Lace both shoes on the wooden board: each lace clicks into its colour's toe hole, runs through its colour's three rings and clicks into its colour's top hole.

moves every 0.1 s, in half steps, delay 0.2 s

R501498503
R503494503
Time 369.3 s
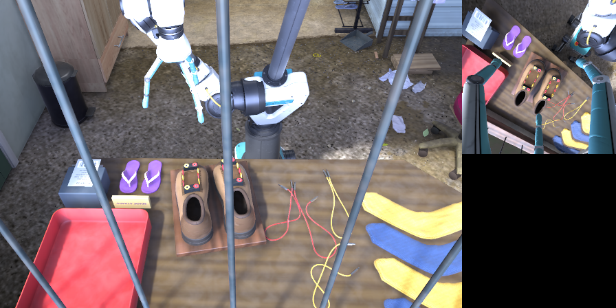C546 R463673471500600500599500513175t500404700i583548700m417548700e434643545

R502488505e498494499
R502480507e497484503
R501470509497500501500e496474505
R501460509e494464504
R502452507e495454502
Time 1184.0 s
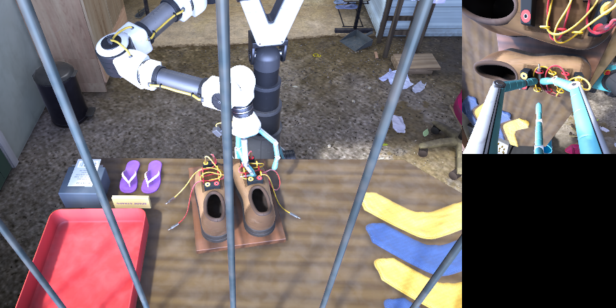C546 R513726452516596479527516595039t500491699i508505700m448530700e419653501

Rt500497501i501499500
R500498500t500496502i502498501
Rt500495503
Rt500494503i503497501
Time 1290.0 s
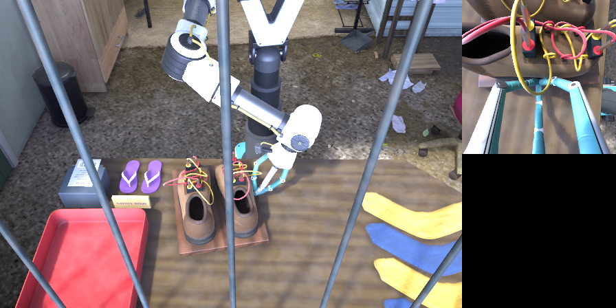C546 R516743448458591495534521592001t500494699i505506698m494504700e470639475

hold
hold
R502496501i500499500
hold
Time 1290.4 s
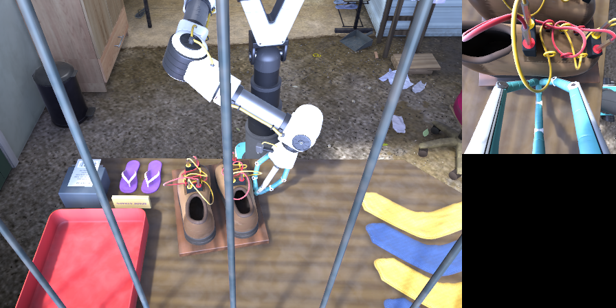C546 R517743448458591494534521592001t500493700i506504699m494504700e470639475

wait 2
R509486504t500482498i519510497m482511497
R518474505t500472481i524513478m477513477
R534452507t500480468i517510468m483510468
R544432508t500494474i506504475m494503475
R542410508501500496500t500502498i498499498m502499499
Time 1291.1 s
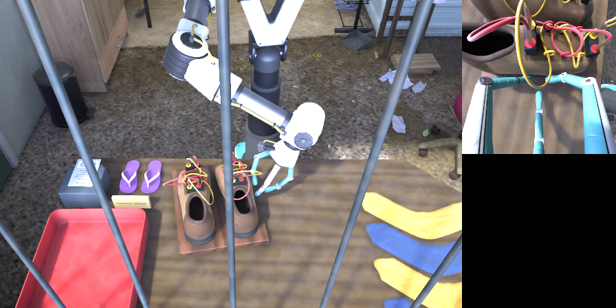C546 R519739448458591494534521592045t500470680i524514678m476514678e472637475

R529396507501500492500t500500498i500500498m500500498
R511382504503500486500t500505496i495497496m505497496e463434507
R497374503502498484500t500511489i488493489m512493489
R491368501503498482500t500499499i502501499m497502499
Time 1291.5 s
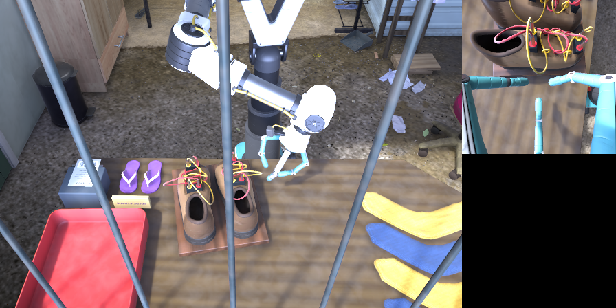C546 R525724449462592495535520592041t500472669i523513668m477513669e471629475

R489368502504498480500
R489366500504498480500
R487368499504498480500
R489372500504498480500
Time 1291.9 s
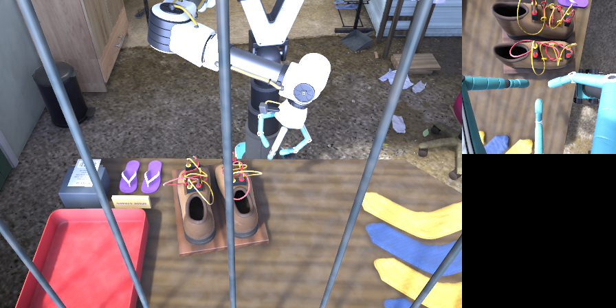C546 R524702449473596496535514593044t500471668i524514667m475515667e460618478

R491380501503498482500
R493404502503500486500
R495432502502500490500
R499462502
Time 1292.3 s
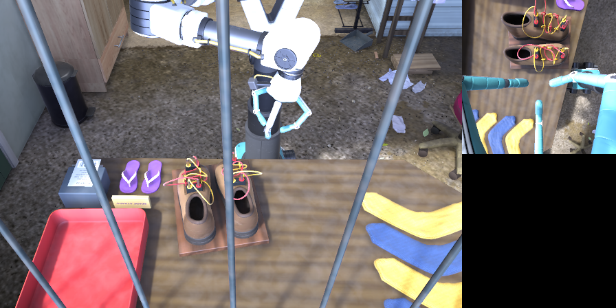C546 R522682449483599497535508593045t500471668i525514667m474515667e451611482

hold
hold
hold
hold
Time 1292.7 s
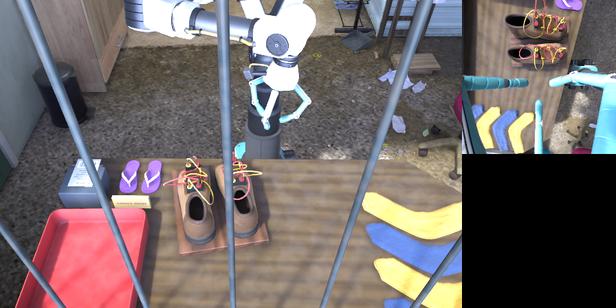C546 R522678449486599498536507593045t500471668i525514667m474515667e450609483

hold
hold
R500498504
hold
hold
R501498503
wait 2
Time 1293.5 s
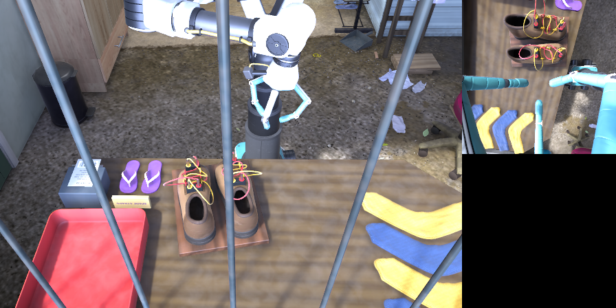C546 R522678449486599498536507593045t500471668i525514667m474515667e450609483

hold
hold
hold
hold
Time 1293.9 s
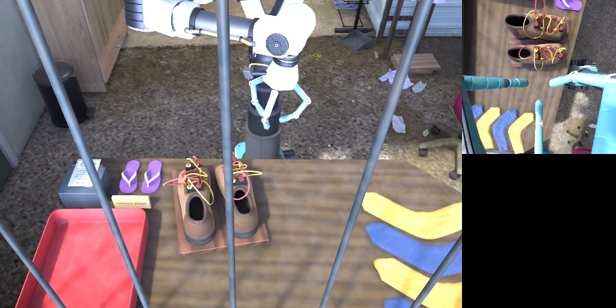C546 R522678449486599498536507593045t500471668i525514667m474515667e450609483

hold
hold
hold
hold
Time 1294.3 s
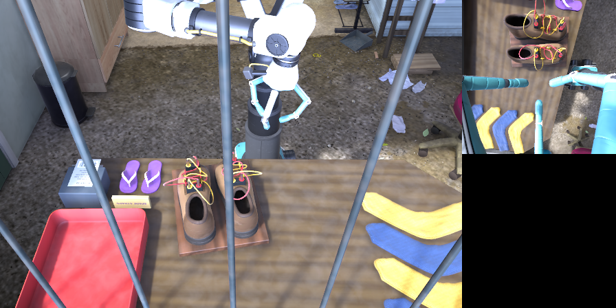C546 R522678449486599498536507593045t500471668i525514667m474515667e450609483

done
